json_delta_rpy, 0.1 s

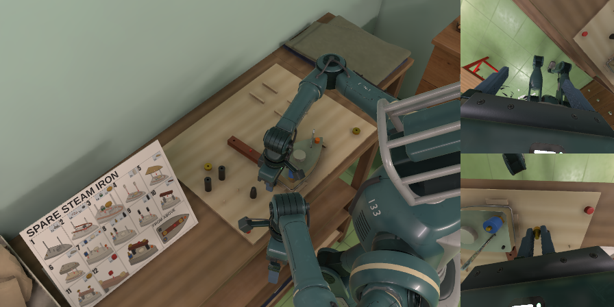R 389 -119 89, 1 0 -100, 21 98 0, 15. L 300 186 265, 0 0 -100, 0 -100 0, 110. Base. Camera 245 739 1361, 18 -58 -79, -95 -31 0

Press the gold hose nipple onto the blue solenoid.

{"right": {"position": {"x": -8.0, "y": -15.0, "z": 11.6}, "grip": 0.00}}
